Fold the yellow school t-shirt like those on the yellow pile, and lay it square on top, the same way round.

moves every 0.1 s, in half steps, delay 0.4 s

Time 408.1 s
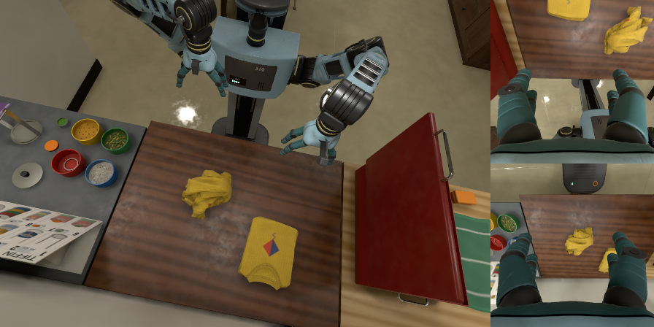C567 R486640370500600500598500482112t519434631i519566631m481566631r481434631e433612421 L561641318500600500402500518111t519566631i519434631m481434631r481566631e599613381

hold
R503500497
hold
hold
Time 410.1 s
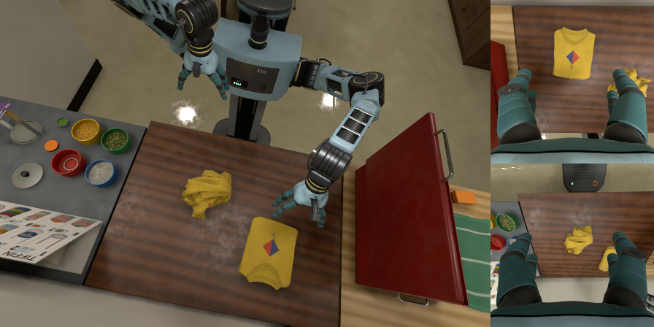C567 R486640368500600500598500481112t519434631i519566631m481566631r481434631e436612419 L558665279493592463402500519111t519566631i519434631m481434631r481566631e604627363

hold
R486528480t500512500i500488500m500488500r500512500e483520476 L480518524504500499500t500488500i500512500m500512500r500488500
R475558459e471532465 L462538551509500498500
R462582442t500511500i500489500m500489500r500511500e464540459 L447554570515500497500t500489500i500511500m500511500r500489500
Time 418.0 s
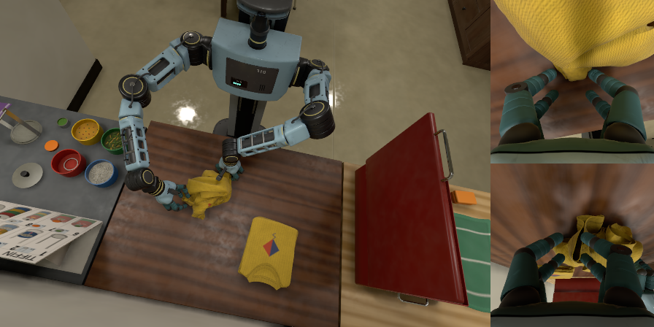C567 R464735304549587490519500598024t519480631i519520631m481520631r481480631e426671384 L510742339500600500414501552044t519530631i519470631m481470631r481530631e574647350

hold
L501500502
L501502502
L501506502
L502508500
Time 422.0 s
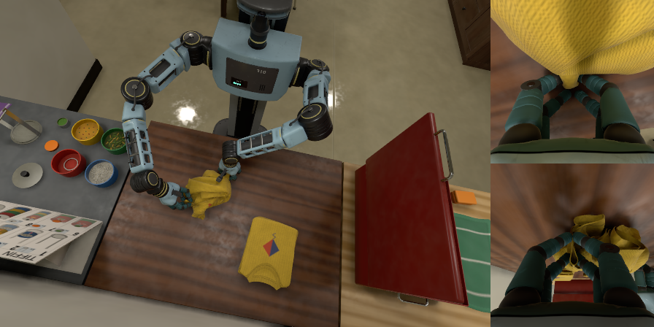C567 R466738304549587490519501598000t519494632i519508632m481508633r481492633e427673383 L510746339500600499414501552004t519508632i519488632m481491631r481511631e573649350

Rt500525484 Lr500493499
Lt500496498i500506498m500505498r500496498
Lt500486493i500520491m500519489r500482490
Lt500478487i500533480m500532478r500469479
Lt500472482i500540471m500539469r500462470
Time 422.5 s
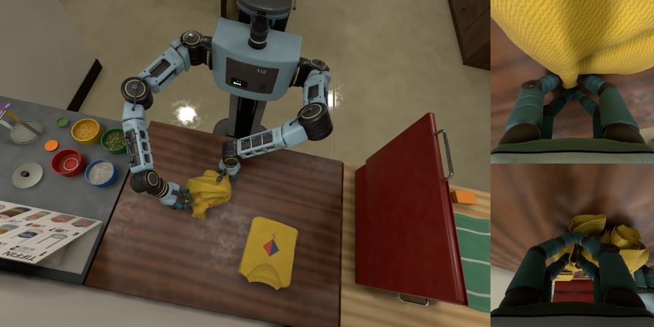C567 R466738304549587490519501598000t519496630i519509633m481508633r481492633e427673383 L510746339500600499414501552003t519507632i519488633m481495633r481508633e573649350

hold
Lr500463471
R501496504 L502498500
R496478507 L513484499500506500500
R491458512 L524466495500512500500
R488440516 L533450491502518500500
R488434518 L537442490501520502500
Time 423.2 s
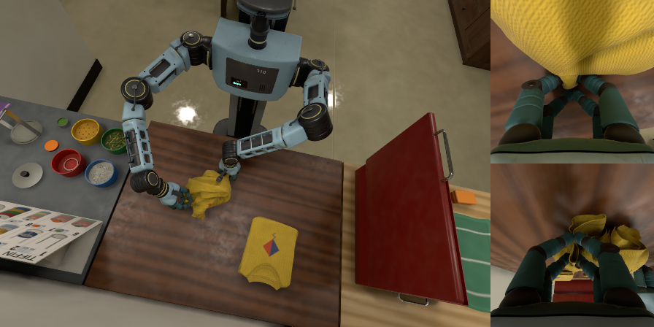C567 R466738304549587490519501598000t519496630i519509633m481508633r481492633e427673383 L510746339500600499414501552001t518506632i519489632m481497632r481506632e573649350

R488432518 L539440491501520502500
R488432518502500499500e487468513 L539440491500520502500e536484502
R486434524502502499500 L536438488499522504500e551472510
R487438530504504499500 L532438487498526508500
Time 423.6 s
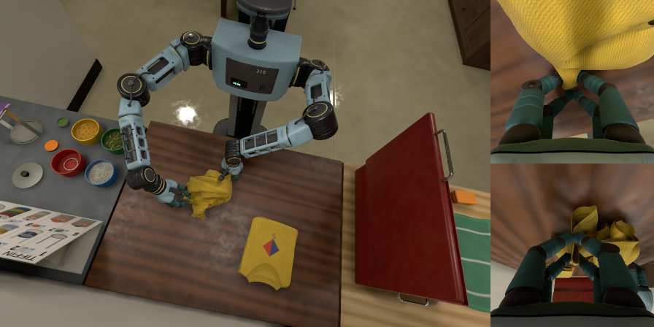C567 R465732305549587490519501598000t519496630i519509633m481508633r481492633e425671385 L513741338500600500418500557001t519506632i519489632m481497632r481506632e577647350

R486440534504506499500 L530434486499530514500
R486440534504506499500 L528434486498530516500
R488440534504506499500 L528434486498530516500
R488440534504506499500 L528434484496530516500
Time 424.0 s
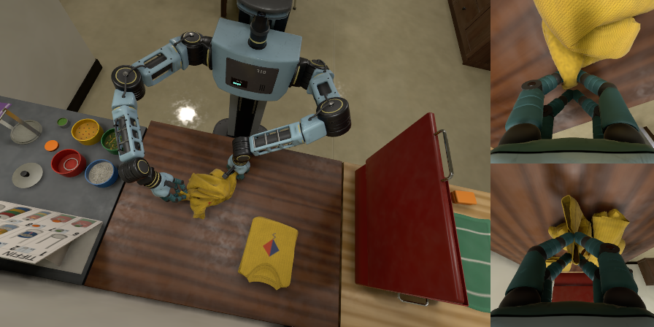C567 R462721308549587490520500598000t519496630i519509633m481508633r481492633e422666388 L519731336499600500425499567001t519506632i519489632m481497632r481506632e585642351

R488440534504506499500 L528434486496532516500
R488440534504506499500 L528434484496532516500
R486440534504506499500 L528434484497532514500
R486442534504506499500e488474524 L528434484499530514500
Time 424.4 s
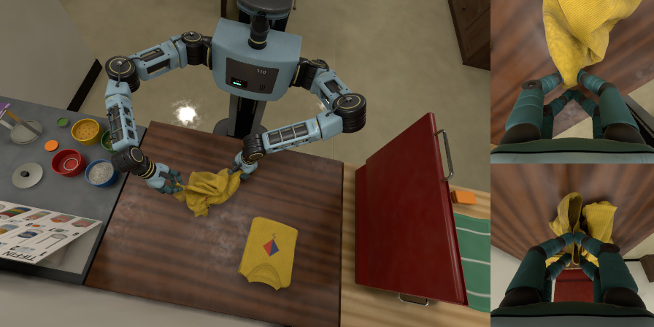C567 R460712313549587490523498597000t519496630i519509633m481508633r481492633e417662393 L523721333490599500438494578001t519506632i519489632m481497632r481506632e596639353

R486442534504506499500e488478526 L528434486498530516500
R488442534504506499500e490476524 L528434486498530516500
R488440534504506501500 L528434486496530516500
R488440534504506499500 L528434484496530516500
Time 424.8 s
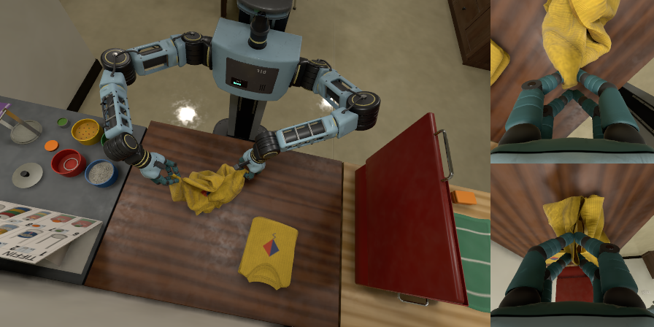C567 R458702319549587490527496596000t519496630i519509633m481508633r481492633e414659398 L527710330481598500453491588001t519506632i519489632m481497632r481506632e607639356

R488440534504506499500 L526434484496530516500e528504513
R488444534504506499500 L526438485499530514500i500539472e521504509
R492460525 L519456490500522510500e513504505
Le506504501
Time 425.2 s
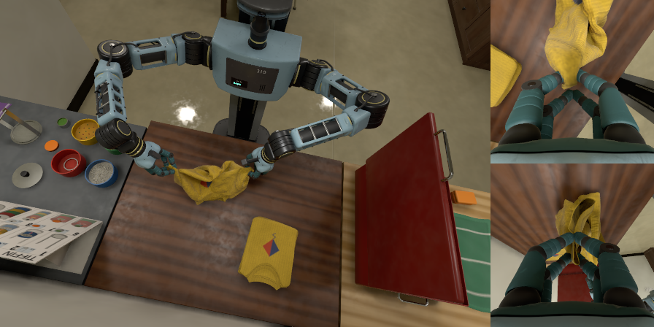C567 R455693324549587490530494595000t519496630i519509633m481508633r481492633e412655403 L531699328473596503470489595001t519506632i519489632m481497632r481506632e614641358

R499490506 L504490499
hold
hold
hold
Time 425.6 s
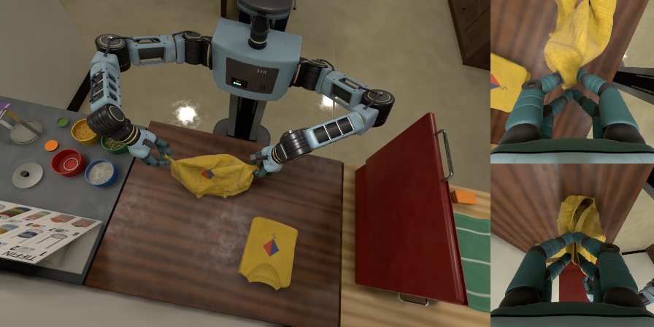C567 R453685328549587490533492594000t519496630i519509633m481508633r481492633e410653407 L534690326467594506485488598001t519506632i519489632m481497632r481506632e619641360

hold
L501500502
hold
hold
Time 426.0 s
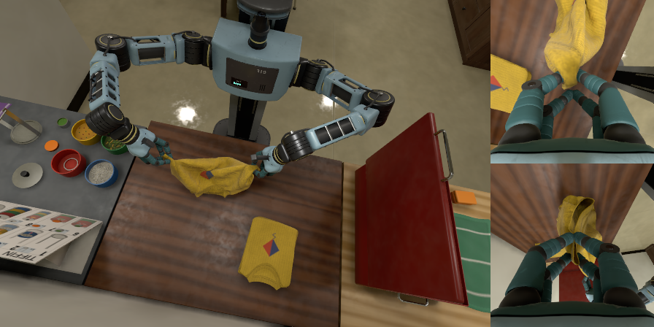C567 R453684328549587490533492594000t519496630i519509633m481508633r481492633e410653407 L534690325466594507486488598001t519506632i519489632m481497632r481506632e619641360

hold
hold
hold
hold
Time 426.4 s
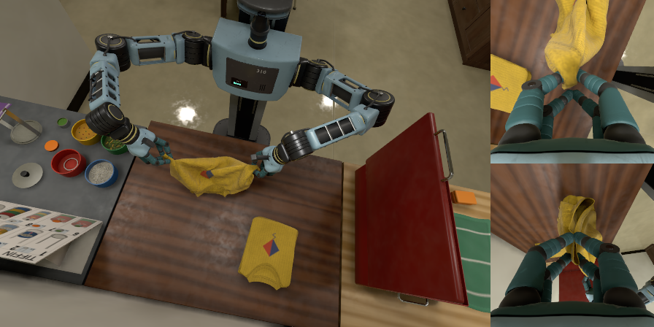C567 R453684329549587490533492594000t519496630i519509633m481508633r481492633e410653407 L535690325466594507486488598001t519506632i519489632m481497632r481506632e619641360

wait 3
R500482500496504501500 L506480493491502502500
R496466499489508502500 L512460484485502505500
R496450499485510503500 L516442477480504506500
R494446499483510502500 L518436477478504505500
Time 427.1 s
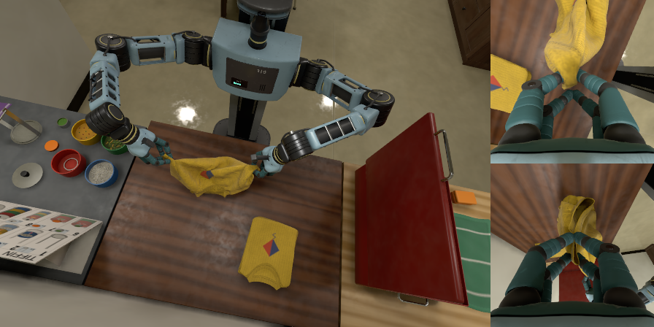C567 R453684329549587490533492594000t519496630i519509633m481508633r481492633e410653407 L535690325466594507486488598001t519506632i519489632m481497632r481506632e619641360

R494444499483510502500 L518436475478504505500
R495444497483510502500 L518436473478504505500e509482516
R495446497485510505500 L518438473478502505500
R497444497485510505500 L518438473478502505500
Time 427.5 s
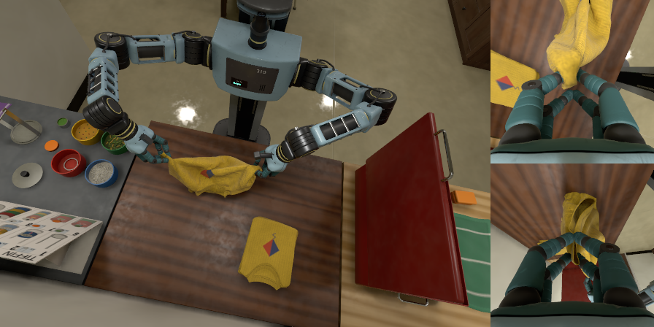C567 R453679328548586484537497593000t519496630i519509633m481508633r481492633e410652409 L536684322464593500487495599001t519506632i519489632m481497632r481506632e621641362

R495444497483510504500 L518438473478502505500
R495444497483510502500 L516436473476504505500
R495446497483510502500 L516436473476504505500
R494446499483510502500e502482511 L516436475476504507500
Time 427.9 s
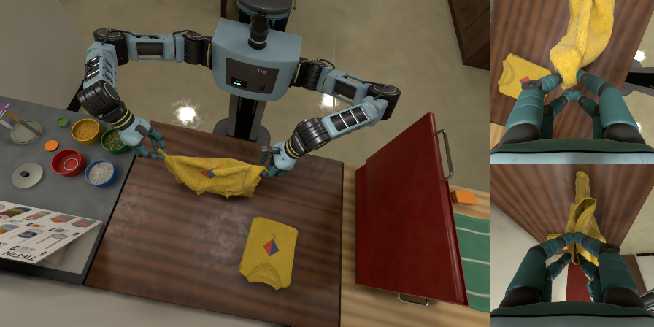C567 R451671327545585474542506591000t519496630i519509633m481508633r481492633e409650411 L539674318462592490489506599001t519506631i519489632m481497632r481506632e622638364

R494444499483510502500 L518438473478504507500
R494444499483510502500 L518438473478504507500
R495444497483510502500 L518436473478504505500
R495448497483510504500 L516440475478502505500
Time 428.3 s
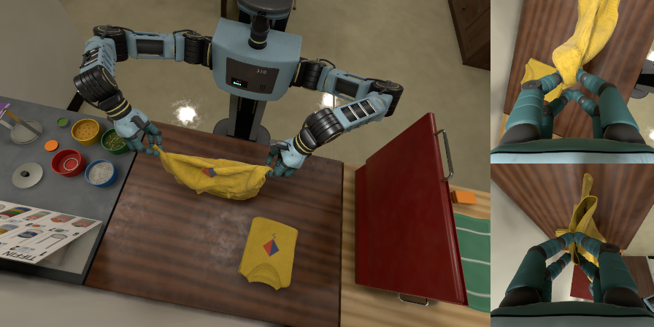C567 R450662326542583464546515587000t519496630i519509633m481508633r481492633e409648413 L541664313459589479491518598000t520506631i519489632m481497632r481506632e624637366

R496462499 L512456482
hold
R501492502 L502490499496500501500
hold
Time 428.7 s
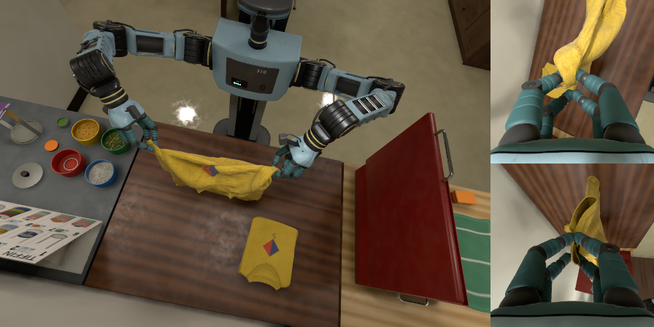C567 R449653325538580454551523583000t519496630i519509633m481508632r481492633e409646415 L544654308455584470492530595000t520506631i519489632m481497632r481506632e625636368

hold
hold
hold
hold
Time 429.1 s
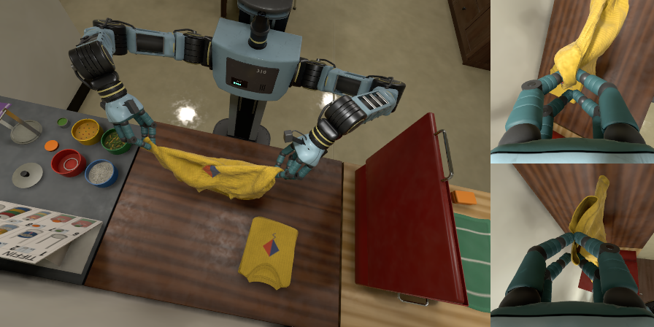C567 R449649324536579450552527581000t519496630i519509633m481508632r481492633e409645415 L545649306454582466492535594000t520506631i519489632m481497632r481506632e625635368

hold
hold
hold
hold
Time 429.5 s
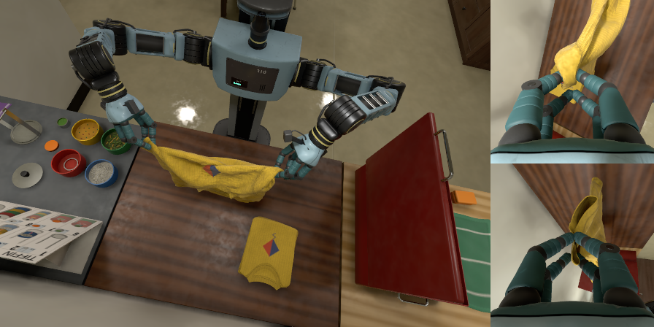C567 R449649324536579450552527581000t519496630i519509633m481508632r481492633e409645415 L544649306454582465492535593000t520506631i519489632m481497632r481506632e625635368

hold
hold
hold
hold
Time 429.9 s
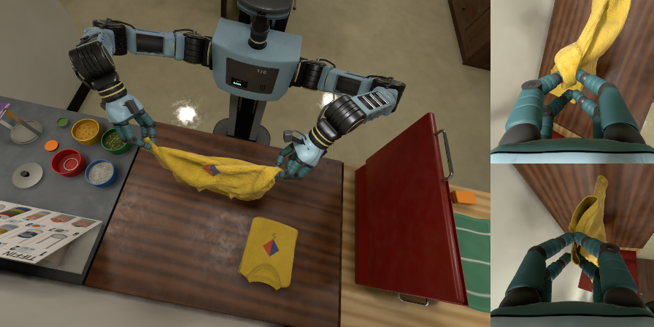C567 R449649324536579450552527581000t519496630i519509633m481508632r481492633e409645415 L544649306454582465492535593000t520506631i519489632m481497632r481506632e625635368

hold
hold
hold
hold
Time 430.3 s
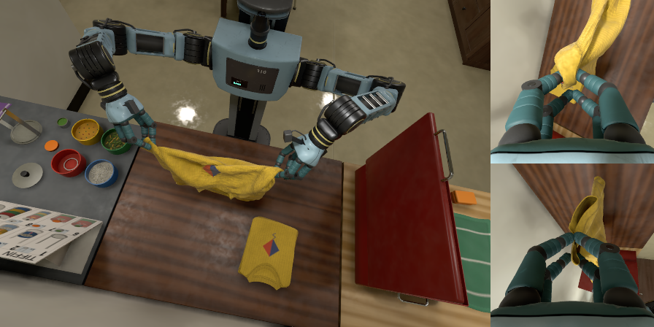C567 R449649324536579450552527581000t519496630i519509633m481508632r481492633e409645415 L544649306454582465492535593000t520506631i519489632m481497632r481506632e625635368

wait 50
B502497500
B507488500
B515474500
L492500500 B522460500
B526452500
B527451500
B525455500
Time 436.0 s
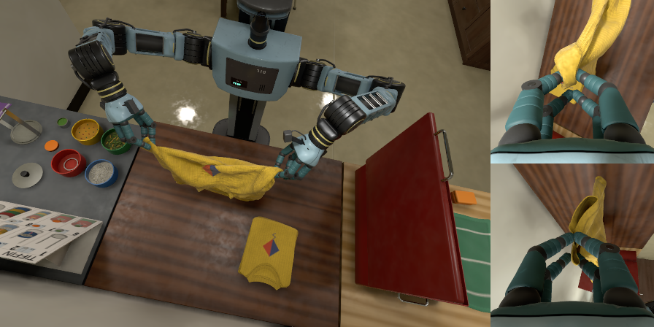C567 R448649324536579450552528581000t519496630i519509633m481508632r481492633e408645414 L544649305454582465492535593000t520506631i519489632m481497632r481506632e623635368

B520464500
B513478500
hold
hold
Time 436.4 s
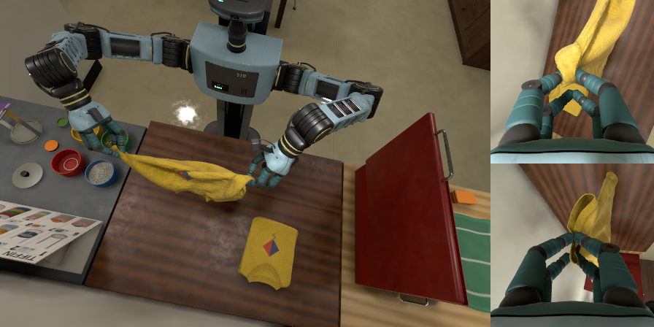C567 R426650317537579450553527581000t519496630i519509633m481508632r481492633e388645408 L522650298454582466492535593000t520506631i519489632m481497632r481506632e603635361

hold
hold
hold
hold
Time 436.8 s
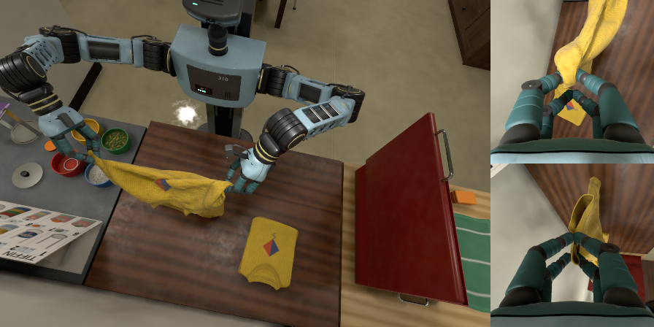C567 R415650313537579450552527581000t519496630i519509633m481508632r481492633e377645404 L511649295454582465492535593000t520506631i519489632m481497632r481506632e593635358

hold
hold
hold
hold
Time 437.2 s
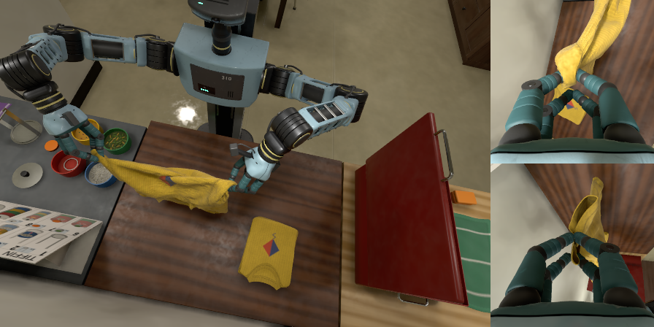C567 R417649314536579450552527581000t519496630i519509633m481508632r481492633e377645404 L513649295454582465492535593000t520506631i519489632m481497632r481506632e593635357

hold
hold
hold
hold
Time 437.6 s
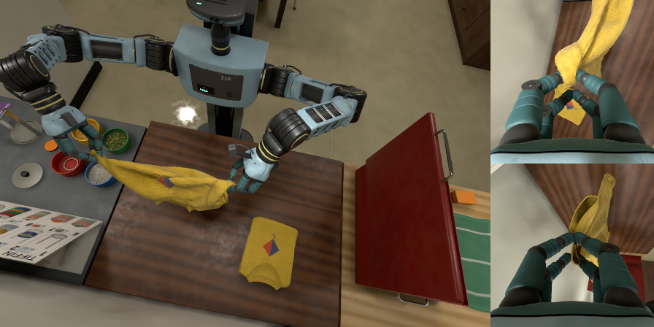C567 R416649314536579450552527581000t519496630i519509633m481508632r481492633e377645404 L512649295454582465492535593000t520506631i519489632m481497632r481506632e593635357

hold
hold
hold
hold
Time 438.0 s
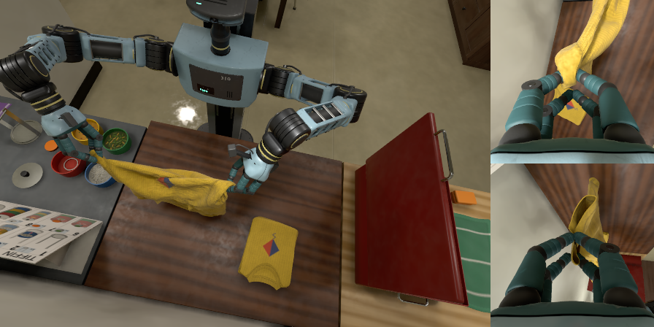C567 R416649313536579450552527581000t519496630i519509633m481508632r481492633e377645404 L512649295454582465492535593000t520506631i519489632m481497632r481506632e593635357

hold
hold
hold
hold
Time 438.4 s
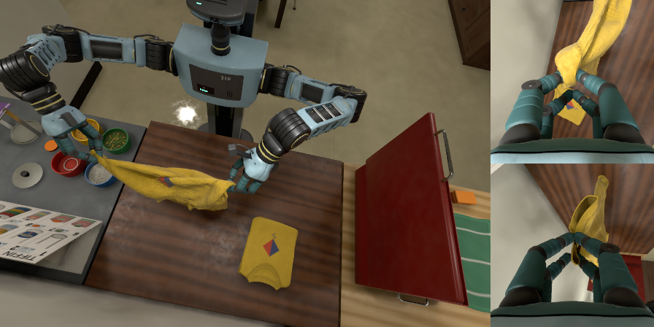C567 R416649313536579450552527581000t519496630i519509633m481508632r481492633e377645404 L512649295454582465492535593000t520506631i519489632m481497632r481506632e593635357

hold
hold
hold
hold
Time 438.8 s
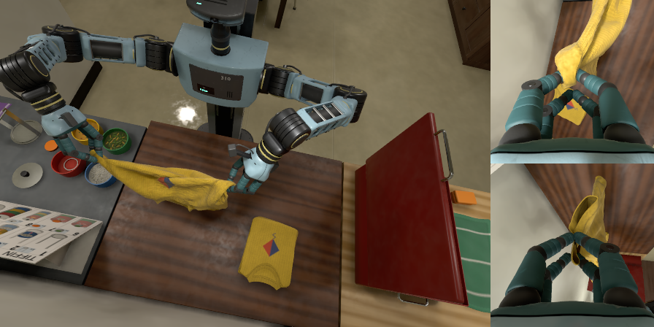C567 R416649313536579450552527581000t519496630i519509633m481508632r481492633e377645404 L512649295454582465492535593000t520506631i519489632m481497632r481506632e593635357

hold
hold
hold
hold
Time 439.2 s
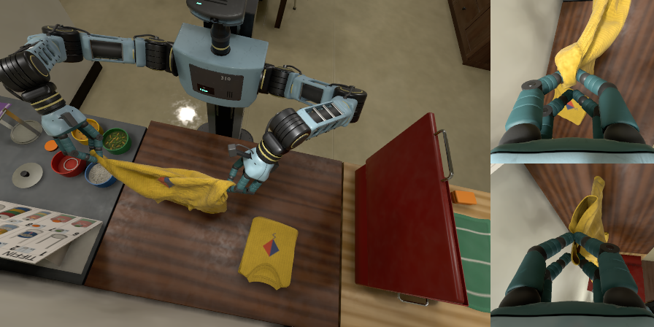C567 R416649313536579450552527581000t519496630i519509633m481508632r481492633e377645404 L512649295454582465492535593000t520506631i519489632m481497632r481506632e593635357

hold
hold
hold
hold
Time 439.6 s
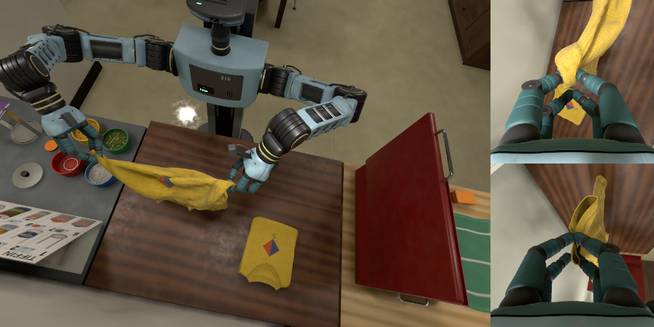C567 R416649313536579450552527581000t519496630i519509633m481508632r481492633e377645404 L512649295454582465492535593000t520506631i519489632m481497632r481506632e593635357

hold
hold
R497506477496502501500 L501506476496498501500
R495512450491504502500 L503512449491496502500
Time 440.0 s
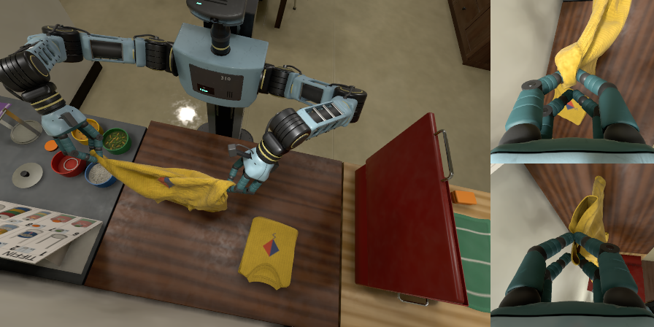C567 R416649313536579450552527581000t519496630i519509633m481508632r481492633e377645404 L512649295454582465492535593000t520506631i519489632m481497632r481506632e593635357

R492520426489506502500 L503520425489496502500
R492522418489508502500 L505522417489494502500
R492522418487508501500 L503522415487494501500
R492520420487508503500e522498458 L505520417487494503500
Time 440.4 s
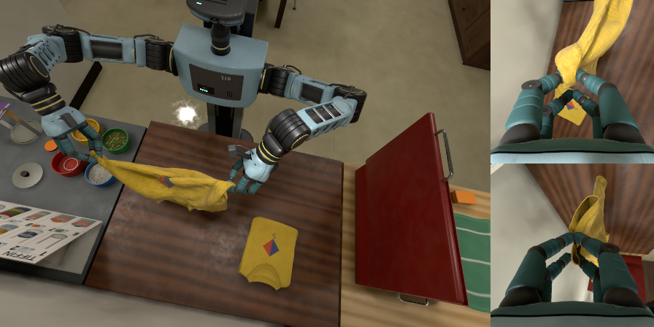C567 R416650312536578449553528580000t519496630i519509633m481508632r481492633e377645404 L512650293454581464491536593000t520506631i519489632m481497632r481506632e593635357

R492520420487508503500e524498458 L505520417487494503500
R492520418487508503500e527498455 L505522417487494503500
R492520418487508503500e529500453 L503522415485494503500
R492522418485508503500 L503522415485494503500
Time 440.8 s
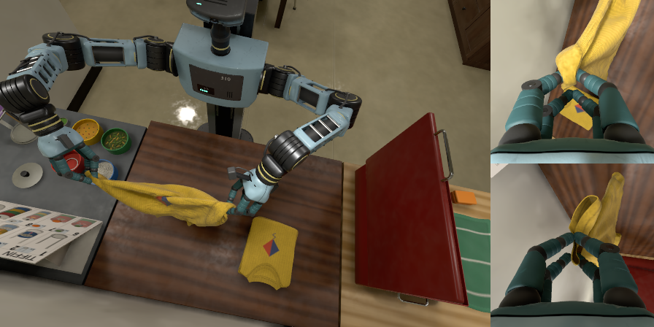C567 R415653299533576444555533577000t519496630i519509633m481507632r481492633e380645398 L512653280454579459489541591000t520506631i519489632m481497632r481506632e589637353

R490522418485508503500 L503522417485494503500
R490520418485508503500 L505520417487494501500
R492520418487508503500 L503520417487494501500
R493522424487506501500m500461470 L503522423487494501500
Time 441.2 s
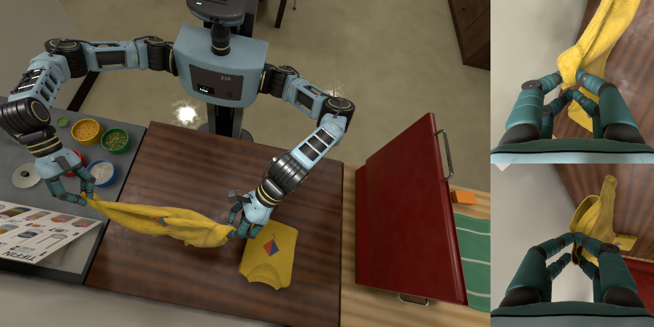C567 R413657285530573438557538573000t519496630i519509633m481507632r481492633e384645391 L513657266455575452485546587000t520506631i519489632m481497632r481506632e584639349

R499528461489506502500 L505528460
R503536503 L509536504e525510506
R507542541 L511542540496498501500e555506521
R511544558 L512544556
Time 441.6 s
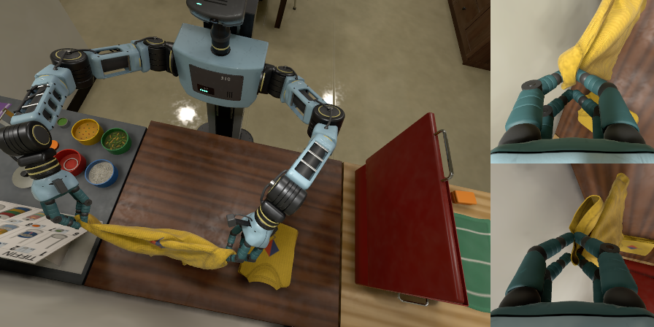C567 R411660271527569432559544568000t519496630i519509633m481507632r481492633e389646383 L513660251455572447482551584000t520506631i519489632m481497632r481506632e578642345

R511546560e458514548 L511548560
R511550558e463512547 L511550558
R512550556 L512550556
R511550558 L511550558
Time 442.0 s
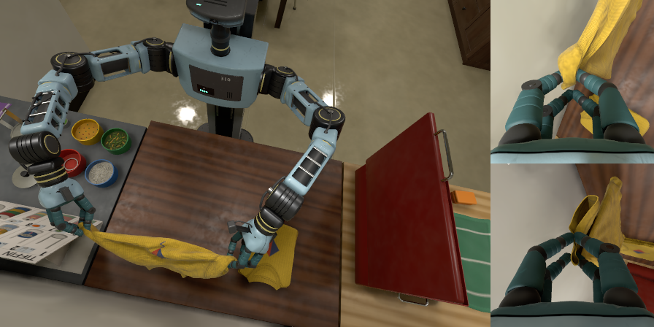C567 R411667271525566429561547565000t519496630i519509633m481507632r481492633e388649382 L514666251456569443481555581000t520506631i519489632m481497632r481506632e579644344

R511548558 L511548560
R511548558502498500500 L511548560
R513552558506498501500 L511550558504502499500
R512552556507496504500 L510550556507502497500
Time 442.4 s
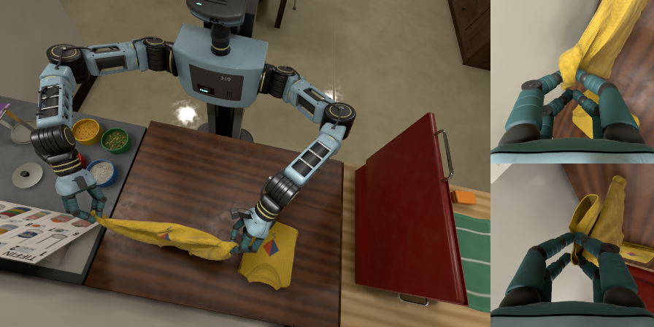C567 R413675280524566429561547564000t519496630i519509633m481507632r481492633e381651391 L516675259456569443480555581000t520506631i519489632m481497632r481506632e589646349

R509538541507496504500 L509538541
R505520524 L505522524505502497500
hold
hold
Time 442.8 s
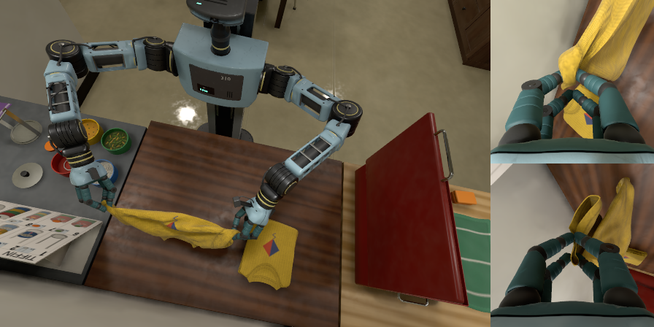C567 R415683289525567430560546565000t519496630i519509633m481507632r481492633e376655398 L518683269456569443481555582000t520506631i519489632m481497632r481506632e596648353

hold
R501498502
hold
hold
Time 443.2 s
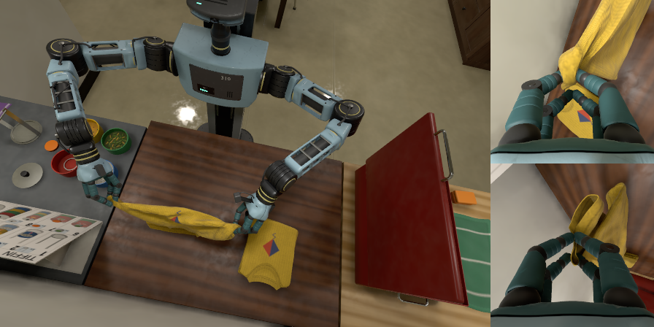C567 R416687292525569432558545567000t519496630i519509633m481507632r481492633e375656401 L519687272457572445482553583000t520506631i519489632m481497632r481506632e599650355

L499498504
hold
hold
hold
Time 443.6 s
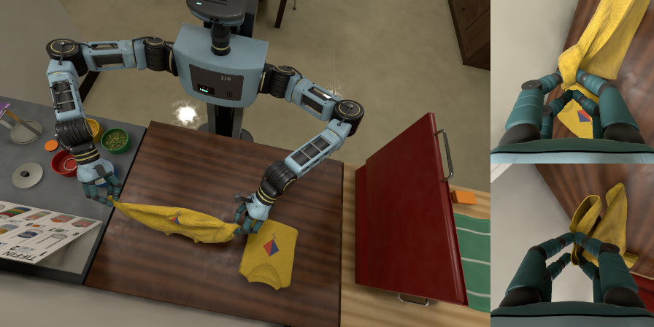C567 R416687293525569432558545567000t519496630i519509633m481507632r481492633e375656401 L519687272457572446482552583000t520506631i519489632m481497632r481506632e599650355

L501498502
hold
hold
R503516521503500503500 L504516519500502498500
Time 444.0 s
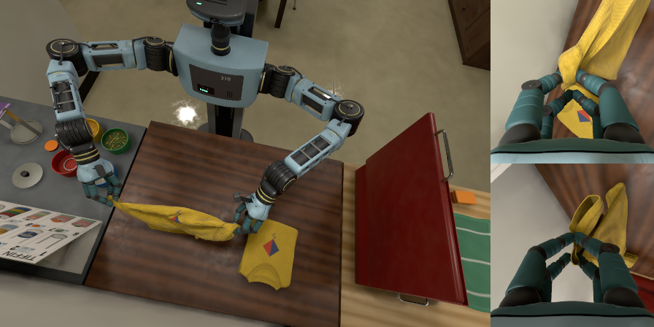C567 R416687292525569432558545567000t519496630i519509633m481508632r481492633e375656401 L518687273457572445482552583000t520506631i519489632m481497632r481506632e599650355

R508536539507498506500 L508534539503502495500
R510550554508496508500 L510550554508504494500
R511556558510496509500 L513556560508504494500
R513558560512496509500 L513558560510504494500
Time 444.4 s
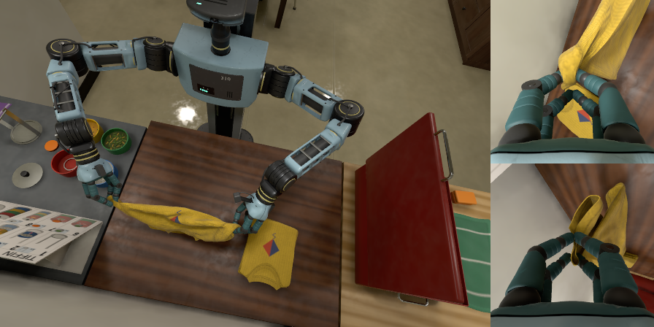C567 R416687292525569432558545567000t519496630i519509633m481508632r481492633e375656401 L518687273457572446482552583000t520506631i519489632m481497632r481506632e599650355

R513558560512496509500e493508523 L511560560510504494500e519512517
R513558560512496509500e493508523 L511558560510504492500
R513556560510494509500e492508525 L511558560510504492500
R511558560511494507500 L511558560508504492500
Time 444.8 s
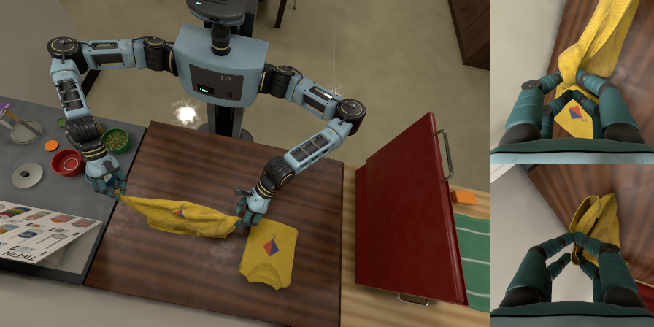C567 R417694300523573436555545570000t519496630i519509633m481508632r481492633e373658405 L520694280458575449485550585000t520506631i519489632m481497632r481506632e602652357

R511556558513494507500 L511558558510504492500
R512554556515496507500 L512554556510504492500
R511550552517496508500 L510548554512506491500
R511546550519496506500 L509546549515506489500
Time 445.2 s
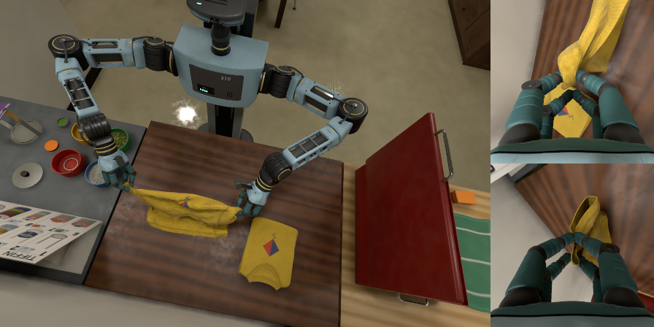C567 R419704310521578441551543574000t519496630i519509633m481508632r481492633e372660409 L522704290460579453489547588000t520506631i519489632m481497632r481506632e605654360

R510544547519496506500 L509546549517506488500
R510544547519494504500 L509546549517504488500
R510546547519494504500 L509544549515504487500
R509544549519494504500 L510544547515504489500
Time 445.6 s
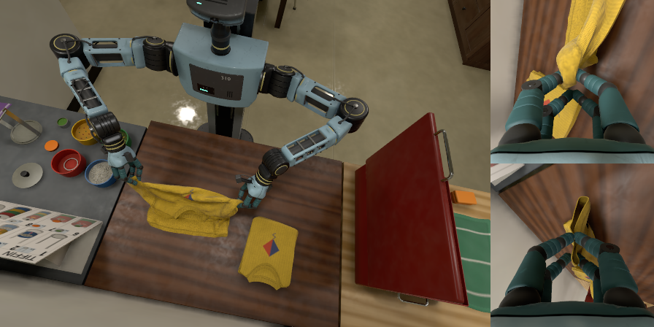C567 R421713319519583448548539579000t519496630i519509633m481508632r481492633e371662413 L524713299463583459493542590000t520506631i519489632m481497632r481506632e608656362

R509544549519496506500 L509544549515504489500
R510544547519496506500 L510544547515504489500
R510546547519496506500 L508544547515506487500
R510546547519496504500 L508544547517506488500
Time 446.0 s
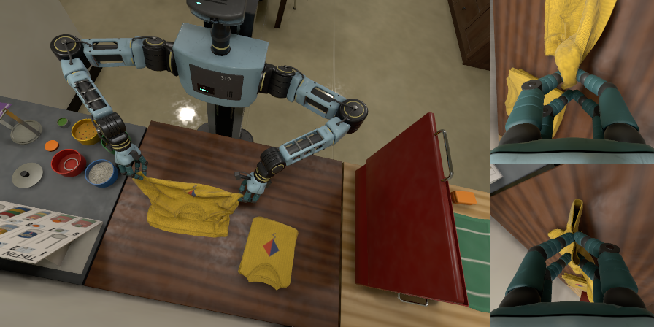C567 R422721326518589457545531584000t519496630i519509633m481508632r481492633e371663413 L525721306468589467498534594000t520506631i519489632m481497632r481506632e608658362

R510544547519496504500 L507544549517506488500
R511544550519494504500 L509544549515504487500
R510542547517494506500 L510542547515504489500
R508530535513496505500 L506532534
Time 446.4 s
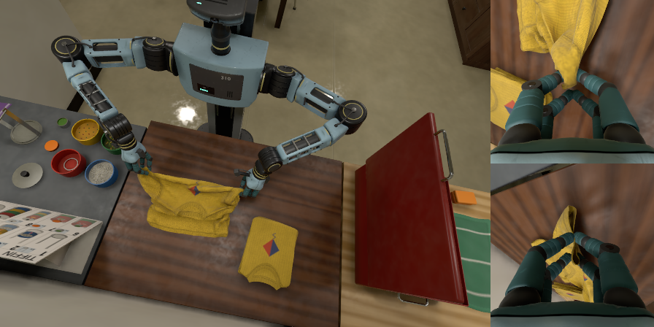C567 R424728334516593467542524588000t519496630i519509633m481508633r481492633e371664413 L527728314473593475503526596000t520506631i519489632m481497632r481506632e608659362

R504516519 L504516519507502496500
hold
hold
hold
